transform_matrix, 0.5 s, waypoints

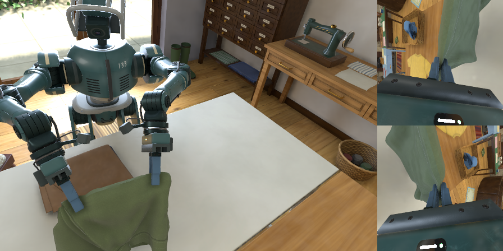R 737 -182 1069, 67 29 -69, 71 3 70, 8. L 725 8 1072, 69 -22 -69, -71 -4 -70, 8. Base. Camera 1142 -146 1639, -67 37 -64, 39 91 12
right matrix: -0.226 0.711 0.666 0.737 0.957 0.034 0.288 -0.182 0.182 0.702 -0.688 1.069; gripper: 0.008
left matrix: -0.124 -0.711 0.692 0.725 -0.976 -0.040 -0.216 0.008 0.181 -0.702 -0.689 1.072; gripper: 0.008
base: 0.000 0.000 0.000

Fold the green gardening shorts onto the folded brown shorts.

right matrix: -0.224 0.709 0.668 0.736 0.958 0.034 0.285 -0.183 0.180 0.704 -0.687 1.070; gripper: 0.006
left matrix: -0.121 -0.709 0.694 0.724 -0.977 -0.040 -0.211 0.010 0.178 -0.704 -0.688 1.073; gripper: 0.007
base: -0.055 -0.073 0.087
